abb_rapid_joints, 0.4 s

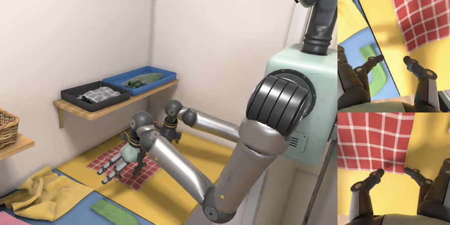R joints 15 -1 -19 93 2 -101 97, 554 -108 847, 13 -2 -99, 19 -98 5, 44, tips 0 -32 145, 23 103 129, 0 30 146, -23 102 129. L joints 10 -3 -6 107 -18 -105 88, 539 170 895, 21 3 -98, -40 -91 -12, 44, tips 0 32 145, 23 -102 129, 0 -30 146, -23 -102 130. Torso joints 812. Base. Camera -24 854 1549, 47 -79 -41, -84 -54 8
T_ROB_R: MoveAbsJ [15.1,-1.0,-19.2,93.2,1.6,-100.9,96.6], vmax, fine, tool0;
T_ROB_R: g_MoveTo 44.3;
T_ROB_R: Set_thumb [0.0,-31.5,145.3];
T_ROB_R: Set_index [23.0,102.6,129.2];
T_ROB_R: Set_middle [0.0,30.4,146.5];
T_ROB_R: Set_ring [-23.0,102.3,129.1];
T_ROB_L: MoveAbsJ [9.7,-2.5,-5.6,106.9,-18.2,-105.2,88.5], vmax, fine, tool0;
T_ROB_L: g_MoveTo 44.0;
T_ROB_L: Set_thumb [0.0,31.7,145.0];
T_ROB_L: Set_index [23.0,-102.2,129.2];
T_ROB_L: Set_middle [0.0,-30.0,146.4];
T_ROB_L: Set_ring [-23.0,-101.9,129.8];
Set_torso [812.0];
Set_base [0.0,0.0,0.0];

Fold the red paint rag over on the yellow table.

T_ROB_R: MoveAbsJ [18.6,-0.8,-19.1,90.5,-4.6,-102.3,86.6], vmax, fine, tool0;
T_ROB_R: g_MoveTo 44.1;
T_ROB_R: Set_thumb [0.0,-31.8,145.3];
T_ROB_R: Set_index [23.0,102.8,129.5];
T_ROB_R: Set_middle [0.0,29.9,146.4];
T_ROB_R: Set_ring [-23.0,102.3,129.2];
T_ROB_L: MoveAbsJ [13.9,-1.9,-7.7,101.4,-22.2,-105.0,81.3], vmax, fine, tool0;
T_ROB_L: Set_thumb [0.0,32.0,144.9];
T_ROB_L: Set_index [23.0,-102.5,129.0];
T_ROB_L: Set_middle [0.0,-30.1,146.3];
T_ROB_L: Set_ring [-23.0,-102.7,129.4];
Set_base [0.1,0.1,0.0];
